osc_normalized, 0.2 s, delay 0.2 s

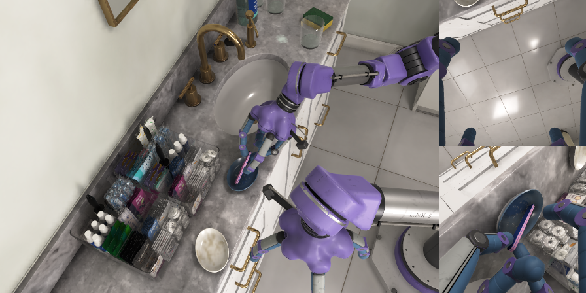R 710 -374 48, 62 7 -78, 66 -59 47, 5, tips 0 -12 179, 72 0 179, 0 13 179, 26 0 113. L 737 -15 201, 0 0 -100, -38 -92 0, 195, tips 0 110 179, 110 0 179, 0 -110 179, -110 0 179. Camera 922 165 1002, -12 -53 -84, -92 38 -10

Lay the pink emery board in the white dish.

[0.000, 0.000, 0.000, 0.000, 0.000, 0.000, 0.94, 0.000, 0.000, 0.000, 0.000, 0.000, 0.000, 0.000, 0.000, 0.000, 0.000, 0.000, 0.000, 0.000, 0.000, 0.000, 0.000, 0.000, 0.000, -1.00, 0.000, 0.000, 0.000, 0.000, 0.000, 0.000, 0.000, 0.000, 0.000, 0.000, 0.000, 0.000]
